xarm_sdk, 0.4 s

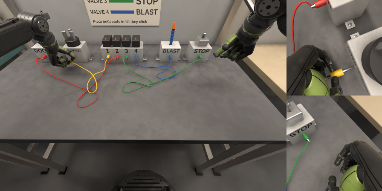R 525 -298 130, 14 44 -89, 45 -83 -34, 12, tips 17 27 107, 18 67 108, 7 43 74, -10 40 66, -22 39 59. L 642 367 35, 34 -54 -77, 1 -82 57, 2, tips 19 -35 105, 19 -58 107, 7 -45 63, -11 -43 55, -22 -42 51. Base. Head 0 49. Camera 101 0 392, 65 0 -76, 0 -100 0
right.set_servo_cartesian([524.7, -298.2, 130.3, -158.8, -18.3, 21.5])
right.set_gripper_position(110)
right.move_thumb(17.1, 27.4, 106.6)
right.move_index(17.5, 66.7, 108.1)
right.move_middle(6.6, 43.0, 74.2)
right.move_ring(-9.9, 40.0, 65.8)
right.move_little(-21.5, 38.8, 59.3)
left.set_servo_cartesian([641.9, 366.8, 35.3, 143.3, -15.7, 12.1])
left.set_gripper_position(16)
left.move_thumb(18.6, -34.6, 105.4)
left.move_index(19.4, -57.7, 107.0)
left.move_middle(6.7, -44.9, 62.6)
left.move_ring(-10.6, -43.5, 55.4)
left.move_little(-22.4, -41.6, 50.6)
base.move(0.0, 0.0, 0.0)
head.move(0.0, 49.0)

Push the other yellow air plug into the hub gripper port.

right.set_servo_cartesian([524.5, -298.2, 130.4, -158.8, -18.3, 21.5])
right.set_gripper_position(112)
right.move_index(17.3, 66.6, 107.5)
right.move_middle(6.6, 43.4, 73.5)
right.move_ring(-9.9, 40.0, 65.3)
right.move_little(-21.5, 39.3, 59.2)
left.set_servo_cartesian([658.4, 366.1, 35.7, 143.3, -15.8, 12.1])
left.set_gripper_position(0)
left.move_thumb(19.5, -42.6, 101.3)
left.move_index(20.3, -50.7, 103.2)
left.move_middle(6.8, -44.9, 62.7)
left.move_ring(-10.7, -43.6, 55.1)
left.move_little(-21.9, -41.5, 50.7)
head.move(-0.1, 49.0)
